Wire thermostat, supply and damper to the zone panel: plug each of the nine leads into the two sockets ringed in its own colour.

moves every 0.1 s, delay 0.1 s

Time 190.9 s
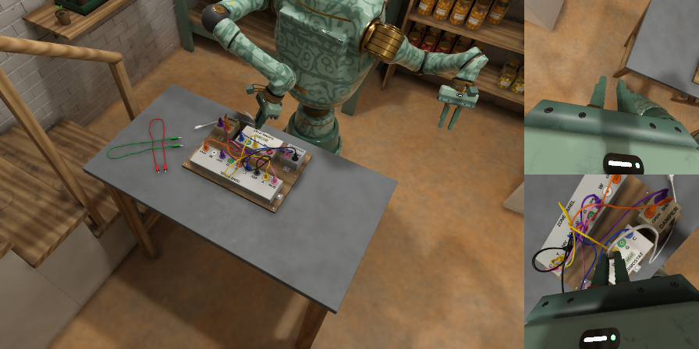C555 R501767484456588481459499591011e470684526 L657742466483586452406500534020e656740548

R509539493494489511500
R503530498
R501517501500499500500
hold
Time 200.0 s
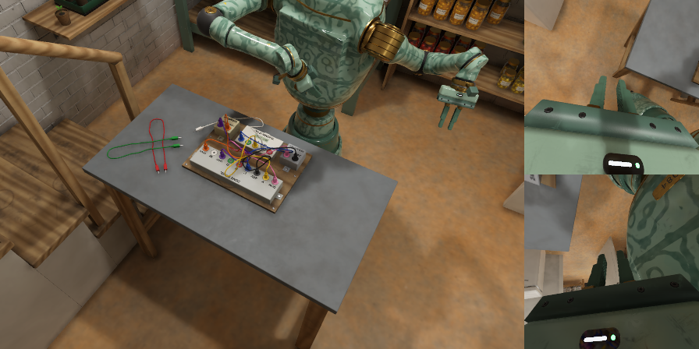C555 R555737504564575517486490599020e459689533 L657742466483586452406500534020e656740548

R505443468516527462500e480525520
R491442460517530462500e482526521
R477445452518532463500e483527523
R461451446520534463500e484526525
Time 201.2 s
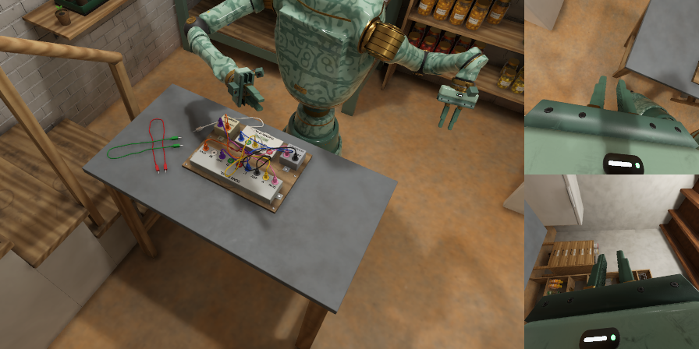C555 R494709450543495410506401509020e440717566 L657742466483586452406500534020e656740548

R448532504523523503500e496502513
R453532512524520505500e497501512
R459532520525517506500e497500511
R464533527526514507500e497499511
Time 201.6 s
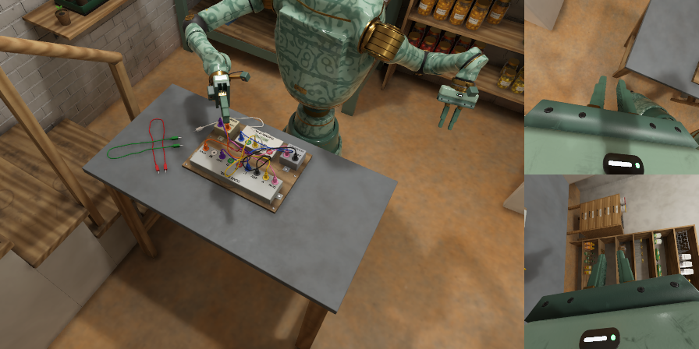C555 R474721452515523404507403478020e439718571 L657742466483586452406500534020e656740548

R469532532526511508500e497499511
R473529537526508508500e497498511
R477526540525505508500e497498510
R480522542524502508500e497498510
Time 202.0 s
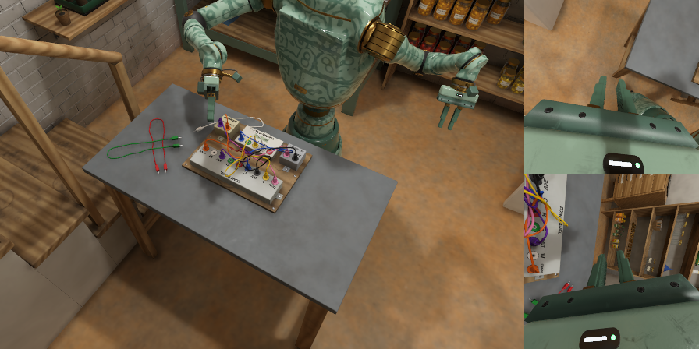C555 R459736467494561421512422439020e437717577 L657742466483586452406500534020e656740548

R483518543524500508500e497498509
R484514542523499508500e498498508
R486511541521497509500e498498508
R487508539519496508500e498498508
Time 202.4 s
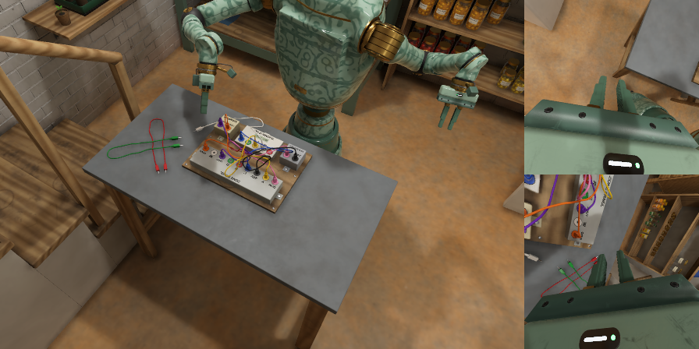C555 R451743485486582445520448417020e436717581 L657742466483586452406500534020e656740548

R488504537518495508500e498498507
R488501534517495508500e499498506
R489500531515494507500e499498505
R490499527513494506500e499498505
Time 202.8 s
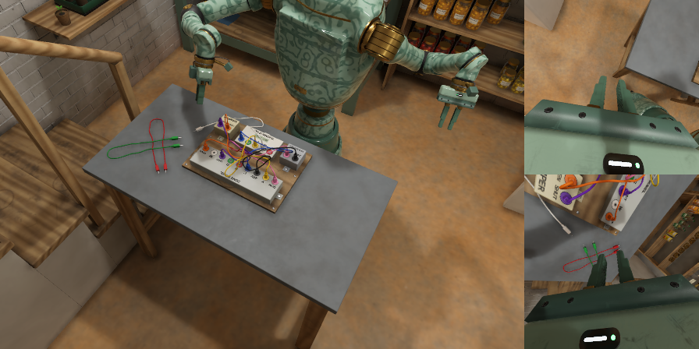C555 R446745500479591465532472409020e435716585 L657742466483586452406500534020e656740548

R491498524512494506500e499498504
R491496520510494506500e499498504
R493497517509494505500e499498503
R494497515507495504500e500499503
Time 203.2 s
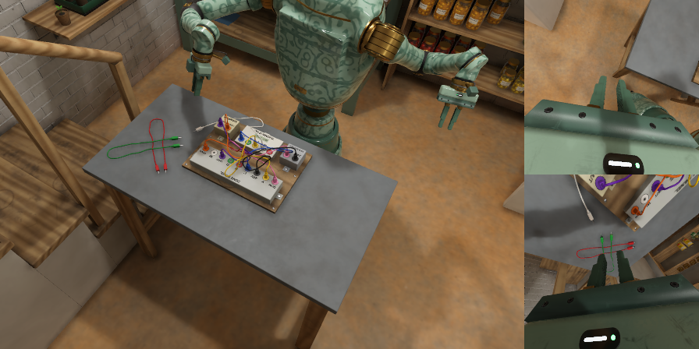C555 R442744509474594476541488409020e435716586 L657742466483586452406500534020e656740548

R494497512506496503500e500499503
R496498509505497503500e500499501
R497498506503498502500
hold
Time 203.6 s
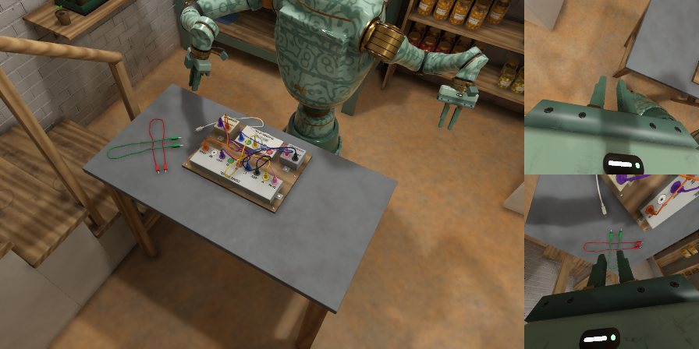C555 R440743514471594483547498412020e435715588 L657742466483586452406500534020e656740548

R499499501
hold
hold
hold
R500514500501500500503
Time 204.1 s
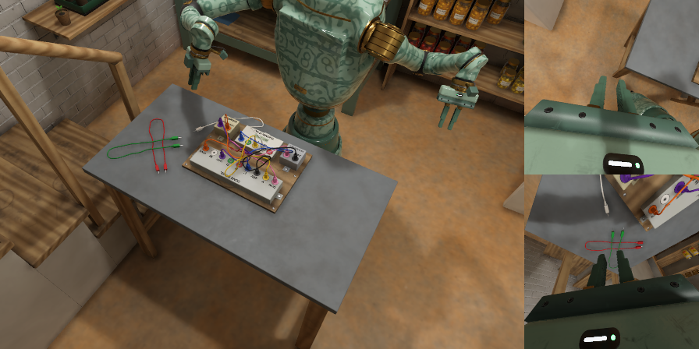C555 R440743515470594483548499412020e435715588 L657742466483586452406500534020e656740548

R500531500
R500549500
R499561500499500501500e519545511
R500568500e523546512
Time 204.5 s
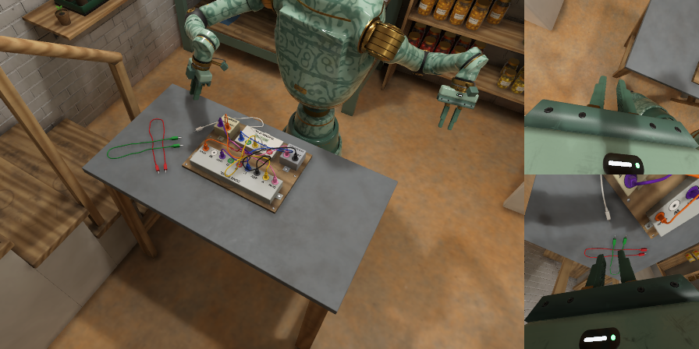C555 R439762515470594484548500412023e440728591 L657742466483586452406500534020e656740548

R500566500e522537511
R500551500e516524508
R500534500e511515505
R500517500
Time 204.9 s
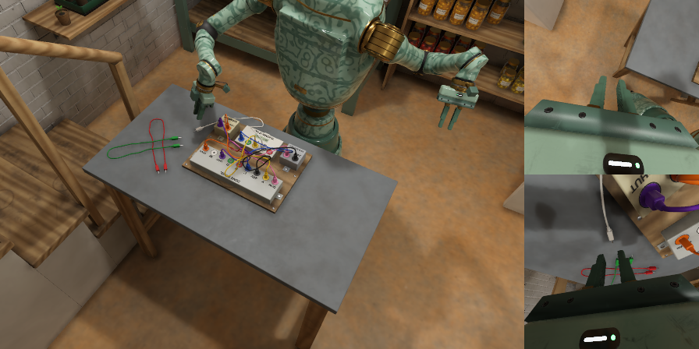C555 R439782515470594484547500412023e446739594 L657742466483586452406500534020e656740548

hold
hold
hold
hold
R499508499500500500494
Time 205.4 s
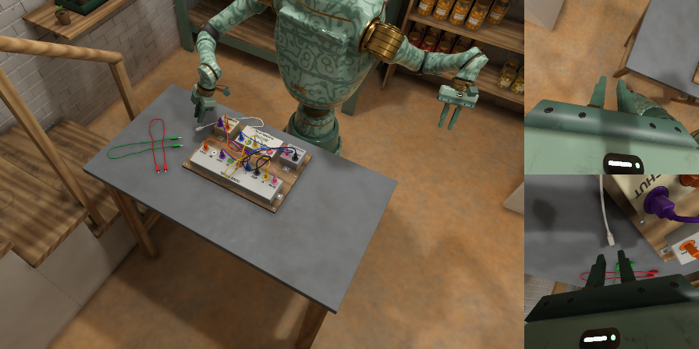C555 R439785515470594484548500412023e447741595 L657742466483586452406500534020e656740548

R497516498
R497522499
R498524499
R500522500
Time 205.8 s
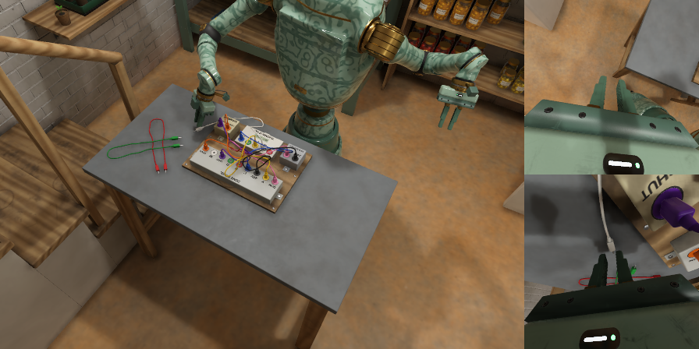C555 R438794514470594484548500412017e449743595 L657742466483586452406500534020e656740548

R500517500
R500511500
R500506500500500500483
hold
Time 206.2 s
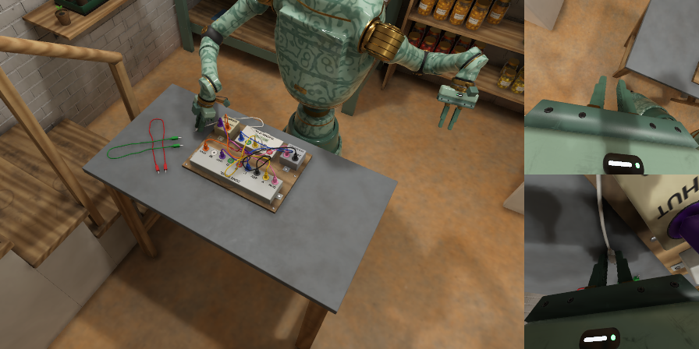C555 R438799514470594484548500412013e451745595 L657742466483586452406500534020e656740548

hold
R500501500
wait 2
R500493501
R499485504
R496480514
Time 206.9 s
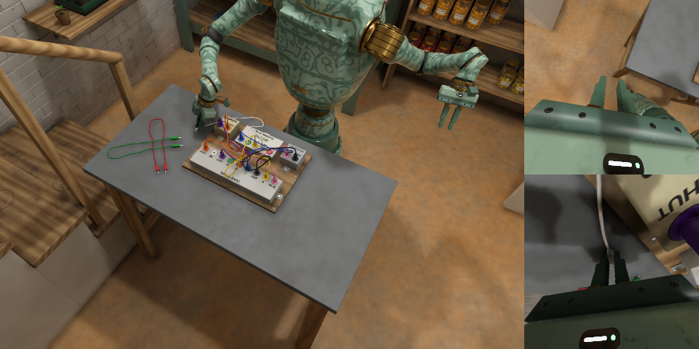C555 R438797514470594484548500412011e450744595 L657742466483586452406500534020e656740548

R493482525
R491490534
R490499537
R491510533
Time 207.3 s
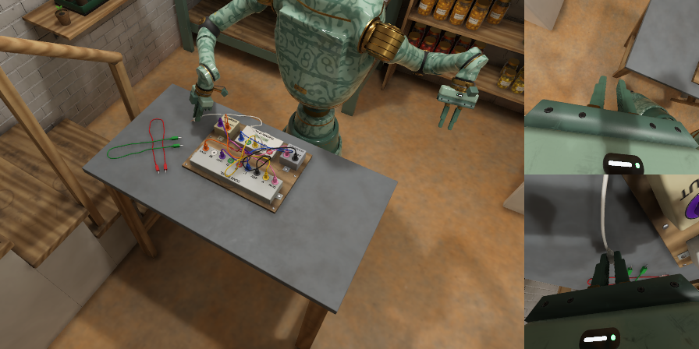C555 R436791523470594484548500412011e447739604 L657742466483586452406500534020e656740548

R492518526
R495518515
R498513506500500500513
R501506500
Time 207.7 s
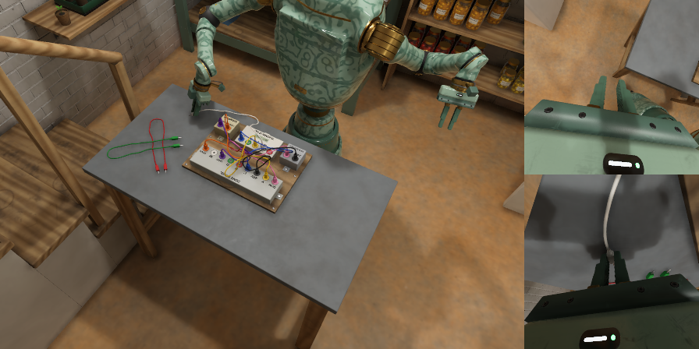C555 R432798535470594484548500412015e448736615 L657742466483586452406500534020e656740548

hold
R500500500
hold
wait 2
R501489500
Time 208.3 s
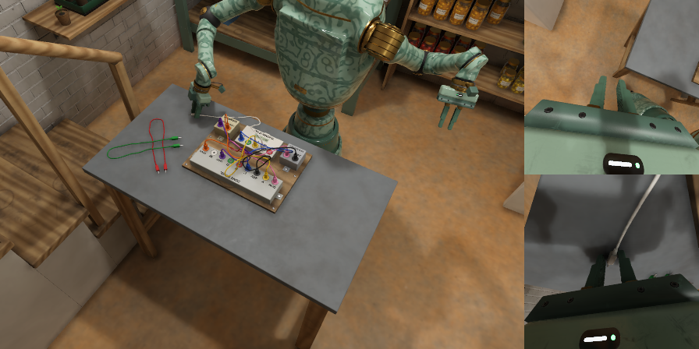C555 R432799534470594484548500412024e448736614 L657742466483586452406500534020e656740548

R501476500
R500462500
R500452500
R501448500
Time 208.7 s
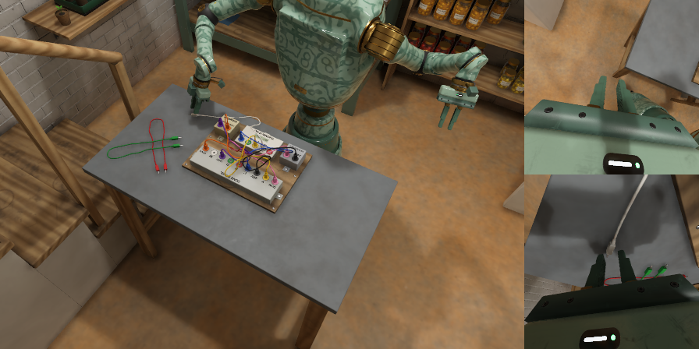C555 R433790534470594484548500412024e446732615 L657742466483586452406500534020e656740548

R502447501
R505447503
R510451505
R513466507
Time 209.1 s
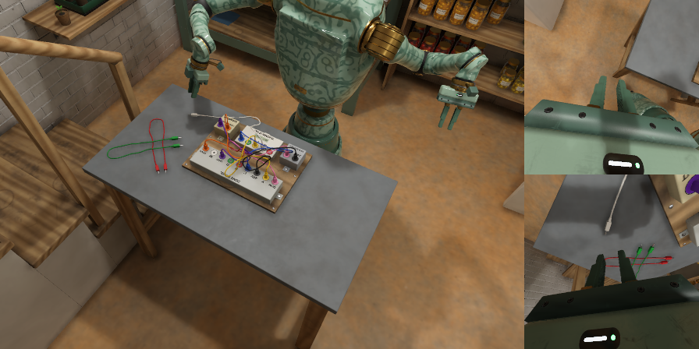C555 R434768535470594483548500412024e441723615 L657742466483586452406500534020e656740548

R514483508
R509494505
R503498502
hold
